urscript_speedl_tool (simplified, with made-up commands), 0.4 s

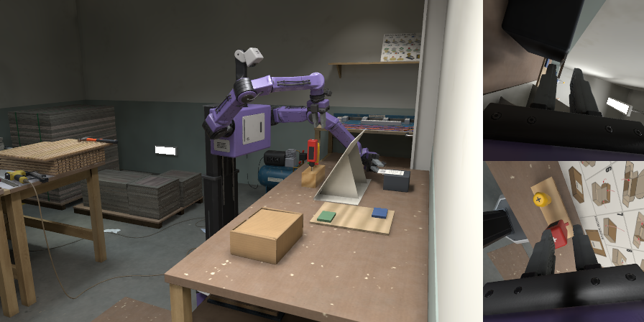R 372 276 1886, 15 97 19, 79 0 -61, 28. L 671 494 1884, 10 8 -99, 13 -99 -7, 22. Base. Camera 574, 0 23 97, 100 1 0

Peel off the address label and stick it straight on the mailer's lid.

right: speedl(in_tool([0.000, 0.000, 0.000, 0.00, 0.00, 0.00]), a=5)
right: rq_move(179)
left: speedl(in_tool([0.000, 0.000, 0.001, 0.00, -0.01, 0.00]), a=5)
left: rq_move(208)
set_base([0.000, 0.000, 0.000])
